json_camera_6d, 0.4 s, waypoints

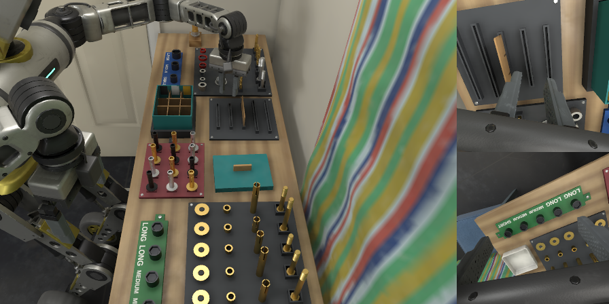R -240 88 604, -4 69 72, 17 -71 68, 110. L 1 -187 1100, -4 69 72, -95 -26 19, 30. Base. Camera 777, 4 -69 -72
{"right": {"position": [-0.240, 0.088, 0.604], "rotation": [-0.985, -0.147, 0.090, 0.169, -0.709, 0.684], "gripper": 0.110}, "left": {"position": [0.001, -0.187, 1.100], "rotation": [-0.319, 0.675, -0.665, -0.947, -0.260, 0.191], "gripper": 0.030}, "base": [0.000, 0.000, 0.000]}

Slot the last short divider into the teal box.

{"right": {"position": [-0.240, 0.088, 0.604], "rotation": [-0.985, -0.148, 0.090, 0.169, -0.710, 0.684], "gripper": 0.110}, "left": {"position": [0.047, -0.186, 1.107], "rotation": [0.017, 0.725, -0.689, -0.999, -0.013, -0.039], "gripper": 0.034}, "base": [0.000, 0.000, 0.000]}
